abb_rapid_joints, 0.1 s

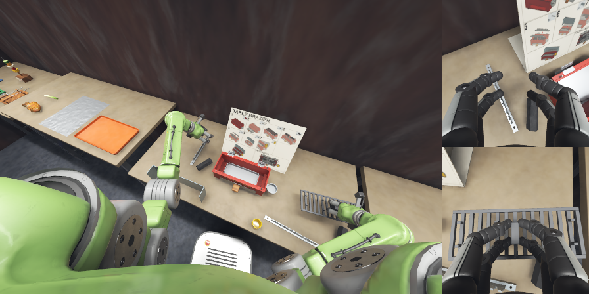R joints 58 -31 49 89 57 -106 75, 366 -472 108, 50 -5 -87, -10 -99 0, 7, tips 18 -12 146, 18 12 146, -18 12 146, -18 -12 146. L joints 12 -5 60 48 57 -98 69, 632 193 161, 44 -38 -82, -65 -76 0, 43, tips 19 30 146, 18 -29 147, -18 -29 147, -18 29 147. Torso joints 798. Base. Camera 104 8 815, 57 11 -81, 18 -98 0
T_ROB_R: MoveAbsJ [58.2,-30.9,49.3,88.8,57.0,-106.5,74.7], vmax, fine, tool0;
T_ROB_R: g_MoveTo 7.5;
T_ROB_R: Set_thumb [18.4,-11.9,146.0];
T_ROB_R: Set_index [18.4,11.5,146.5];
T_ROB_R: Set_middle [-18.4,11.7,146.0];
T_ROB_R: Set_ring [-18.4,-11.9,146.3];
T_ROB_L: MoveAbsJ [11.9,-4.5,59.8,48.1,57.5,-97.5,68.7], vmax, fine, tool0;
T_ROB_L: g_MoveTo 42.9;
T_ROB_L: Set_thumb [18.8,29.6,146.2];
T_ROB_L: Set_index [18.4,-29.3,146.8];
T_ROB_L: Set_middle [-18.4,-29.3,147.0];
T_ROB_L: Set_ring [-18.4,29.4,146.8];
Set_torso [798.5];
Set_base [0.0,0.0,0.0];

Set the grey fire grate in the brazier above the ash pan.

T_ROB_R: MoveAbsJ [58.4,-30.3,49.3,88.1,57.2,-106.6,74.7], vmax, fine, tool0;
T_ROB_R: g_MoveTo 0.0;
T_ROB_R: Set_thumb [18.5,11.6,133.4];
T_ROB_R: Set_index [18.4,-21.9,125.7];
T_ROB_R: Set_middle [-18.4,-19.2,127.1];
T_ROB_R: Set_ring [-18.4,21.3,126.0];
T_ROB_L: MoveAbsJ [11.5,-4.3,59.7,47.9,57.1,-97.3,68.9], vmax, fine, tool0;
T_ROB_L: g_MoveTo 42.6;
T_ROB_L: Set_thumb [18.8,29.7,146.2];
T_ROB_L: Set_index [18.4,-29.2,146.9];
T_ROB_L: Set_middle [-18.4,-29.2,147.0];
T_ROB_L: Set_ring [-18.4,29.3,146.9];
Set_base [-4.8,52.5,-4.4];
